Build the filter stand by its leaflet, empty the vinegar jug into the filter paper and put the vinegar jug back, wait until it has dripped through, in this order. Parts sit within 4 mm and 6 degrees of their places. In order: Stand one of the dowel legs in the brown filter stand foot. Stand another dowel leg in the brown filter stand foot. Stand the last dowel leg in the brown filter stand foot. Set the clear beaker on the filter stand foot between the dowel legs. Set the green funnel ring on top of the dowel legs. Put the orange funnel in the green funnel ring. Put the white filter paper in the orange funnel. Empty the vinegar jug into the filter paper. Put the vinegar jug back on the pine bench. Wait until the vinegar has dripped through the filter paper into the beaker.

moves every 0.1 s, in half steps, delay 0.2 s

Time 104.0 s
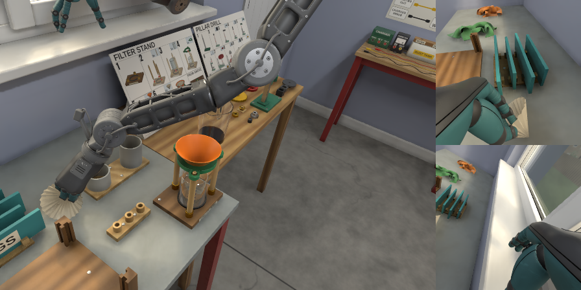C539 R410589479499600500418500443096t515488623i521606624m504606625r487607622e468582565 L423660389470588537540476588001t515462624i521445626m504447625r487447622e527572413

hold
L500498500
L500486500
L498470499e519502481
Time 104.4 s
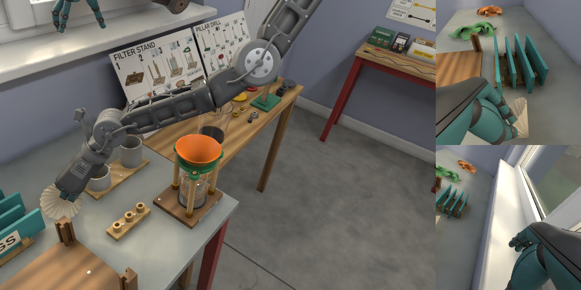C539 R410589479499600500418500443096t515488623i521606624m504606625r487607622e468582565 L423660389470588537540476588000t515462625i521446626m504448625r488446622e527572413

L500444500e533502472
L504424502
L511414508496502498500
L522412514494502499500
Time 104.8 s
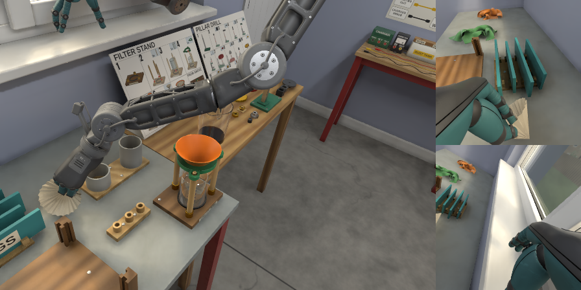C539 R410589479499600500418500443096t515488623i521606624m504606625r487607622e468582565 L423653389469588537540476589000t515462625i521446626m504448625r488446622e531572410

L538414523488500496500
L554420530485500494500
L568430542479500493500e568506484
L580442546474500493500e568504487
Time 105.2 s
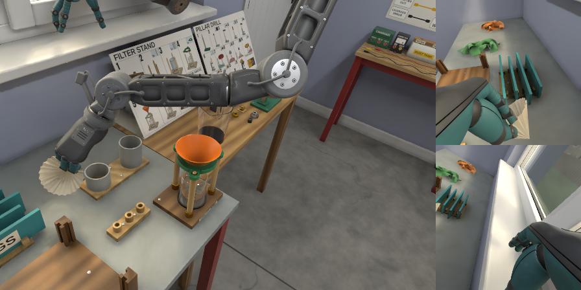C539 R410589479500600500418500443096t515488623i521606624m504606625r487607622e468582565 L428635392471590533540480590000t515462625i521446626m504448625r488446622e542574405

L587450549473500492500
L591454547473500490500
L594456544473498490500
L595456538472498489500
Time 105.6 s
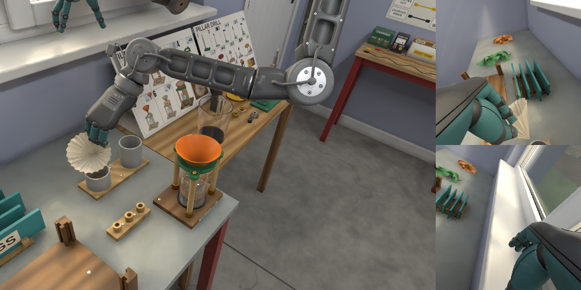C539 R410589479500600500418500443096t515488623i521606624m504606625r487607622e468582565 L444622400475595516539495592000t515462625i521446626m504448625r488446622e557575402

L596456532472500489500e554490488
L598456526472500489500e552484483
L600458518471500491500
L600458513471500491500
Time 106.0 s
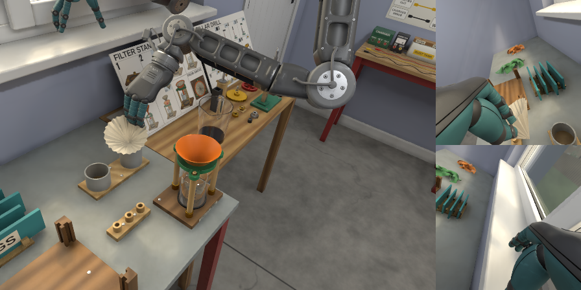C539 R410589479500600500418500443096t515488623i521606624m504606625r487607622e468582565 L464612407481598496538511592000t515462625i521446626m504448625r488446622e569574402

L602458510472498489500
L601462507472498489500i500504499r500502499
L597486505473498490500
L589516503475498491500e563478505
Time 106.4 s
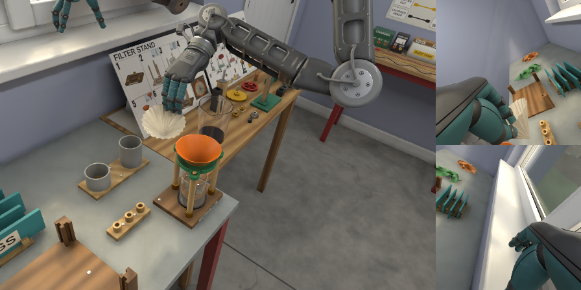C539 R411589479500600500418500443096t515488623i521606624m504606625r487607622e468582565 L486602410487596476539527588000t515462625i521446626m504448625r488446622e581570399

L560554503483500493500e548490517
L529578502491500495500
L507570499
L500546500
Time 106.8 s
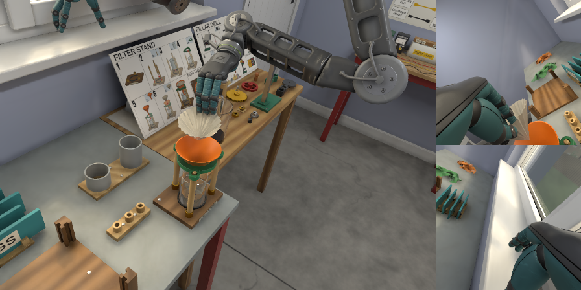C539 R411589479500600500418500443096t515488623i521606624m504606625r487607622e468582565 L503604410492592460540539583000t515462625i521445626m504448625r488447622e593565399

L500522500
hold
hold
hold
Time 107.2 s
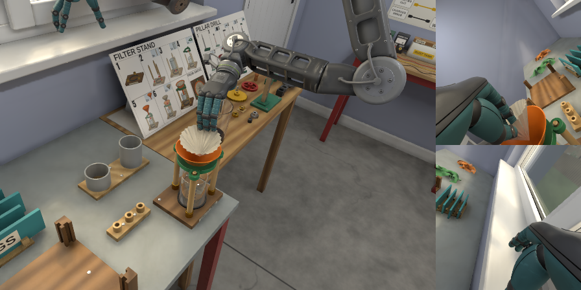C539 R410589479499600500418500443096t515488623i521606624m504606625r487607622e468582565 L504615410493591459540540582000t515462625i521445626m504448625r488447622e594567401

L498508504
L497514505
L496520507
L498520504
L498520504
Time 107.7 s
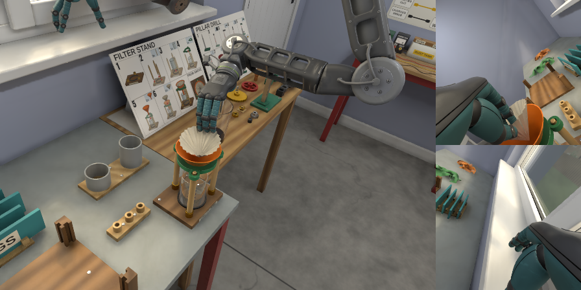C539 R410589479499600500418500443096t515488623i521606624m504606625r487607622e468582565 L504616410493591459540540582000t515462625i521445626m504448625r488447622e594567402

L499516502t500496499i500504499
Lt500498500i500501500r500501500
Lt500501500i500499500m500499500r500499500
Lt500503500i500497500m500496500r500496500
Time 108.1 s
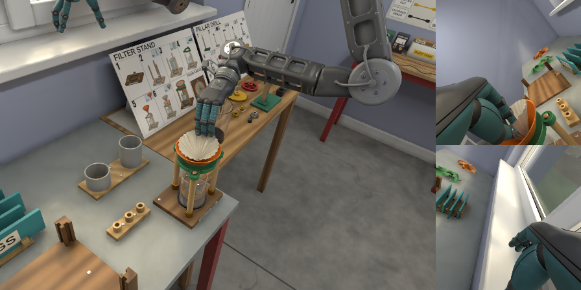C539 R410589479499600500418500443096t515488623i521606624m504606625r487607622e468582565 L504621411493591459540540582000t515462625i521445626m504448625r488447622e593569404

Lt500505499i500495499m500494500r500495500
Lt500507499i500492499m500492500r500492500
Lt500504500i500494500
Li500497500m500496500
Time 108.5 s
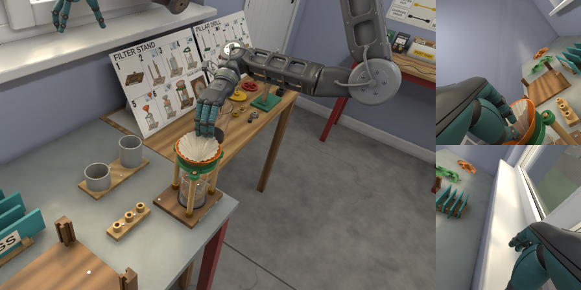C539 R410589479499600500418500443096t515488623i521606624m504606625r487607622e468582565 L504621411493591459540540582007t515465625i521443626m504444625r488443622e593569404

hold
hold
L500492500
L500482500
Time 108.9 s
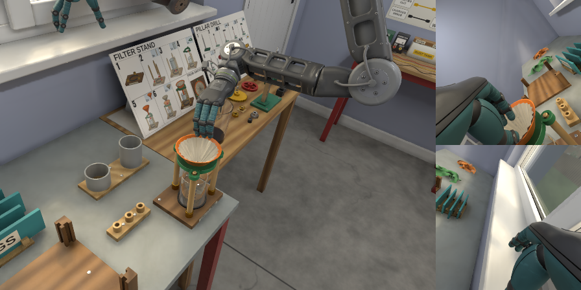C539 R410589479499600500418500443096t515488623i521606624m504606625r487607622e468582565 L504621411493591459540540582017t515469625i521437626m504438625r488437622e593569404

L498476499
L498478499
L500486500i500501500
hold
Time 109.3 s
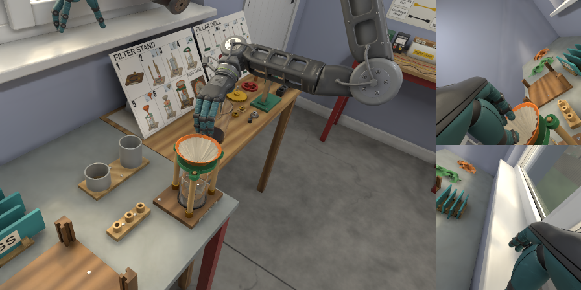C539 R410589479499600500418500443096t515488623i521606624m504606625r487607622e468582565 L504617411493591459540540582017t515469625i521437626m504438625r488437622e593568403

hold
hold
B497499502
B489496507
B477492514
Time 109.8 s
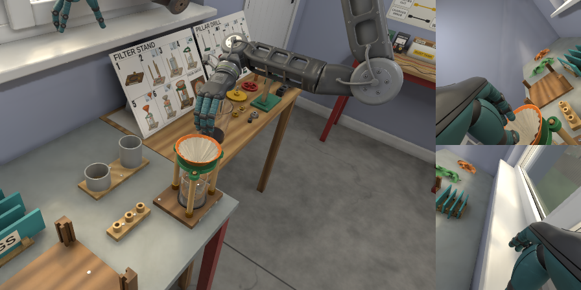C539 R410589479499600500418500443096t515488623i521606624m504606625r487607622e468582565 L504616411493591459540540582016t515469625i521438626m504438625r488437622e594568403

B464487521
B454483528
B446482533
B440482536
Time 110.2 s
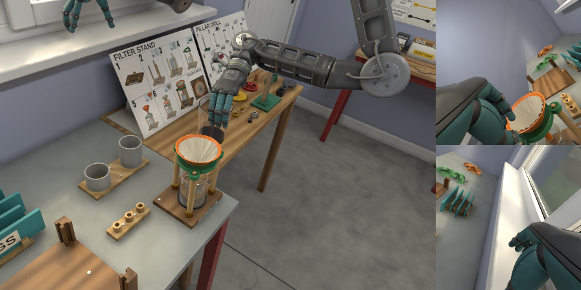C539 R418589483499600500421500439096t515488623i521606624m504606625r487607622e471582570 L515616419495591459536540584016t515469625i521438626m504438625r488437622e602568412

B437482537
L499500502 B437484536
B441487534
B447489531
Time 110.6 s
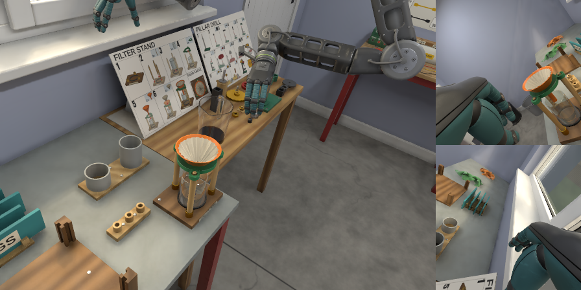C539 R437589492499600501427500431096t515488623i521606624m504606625r487607622e479582584 L540616439499591459527540588016t515469625i521438626m504438625r488437622e626568441

B456492526
B467496520
B480498512
hold
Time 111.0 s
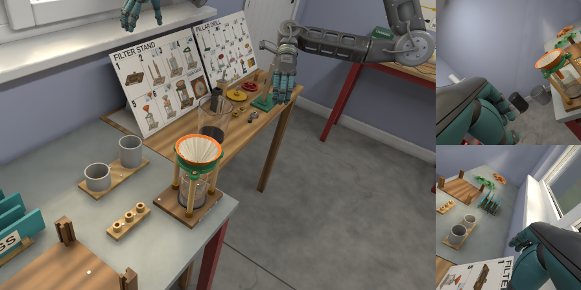C539 R453589500499600500434500425096t515488623i521606624m504606625r487607622e488582596 L560616456503591459520540590016t515469625i521438626m504438625r488437622e648568467

hold
hold
hold
hold
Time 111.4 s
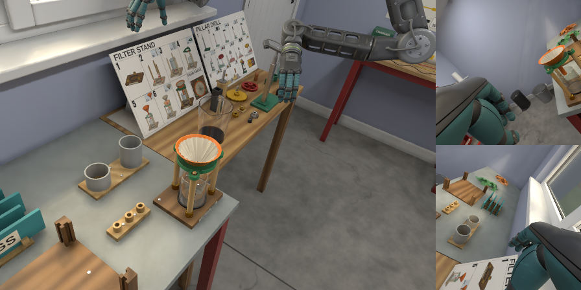C539 R456589501499600500435500424096t515488623i521606624m504606625r487607622e490582599 L563616458503591459518540590016t515469625i521438626m504438625r488437622e652568473

hold
hold
Le508506524
Le516512548
Le519514559
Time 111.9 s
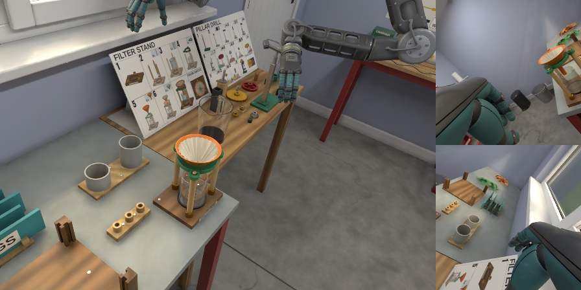C539 R456589501499600500435500424096t515488623i521606624m504606625r487607622e490582599 L563616458504591459518540590016t515469625i521438626m504438625r488437622e652568473

Le516514562
Le515512563
Le512510563
hold
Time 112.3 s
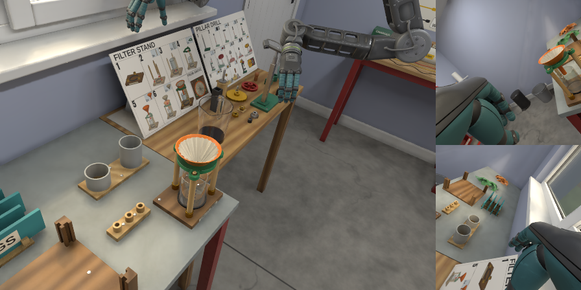C539 R456589501499600500435500424096t515488623i521606624m504606625r487607622e490582599 L563616458504591459518540590016t515469625i521438626m504438625r488437622e655571484

Le502502518
hold
hold
hold
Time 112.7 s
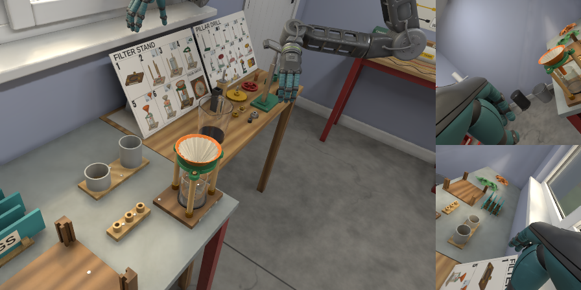C539 R456589501499600500435500424096t515488623i521606624m504606625r487607622e490582599 L563616458504591459519540590016t515469625i521438626m504438625r488437622e657572492

L497504500502502504500t500503500i500496500m500497501r500497499
L493508502506504508500t500515500i500485500m500485501r500489500
L489516503512508514500t500526500i500474500m500476501r500476500
L482522505516512521500t500533500i500467500m500471501r500466500
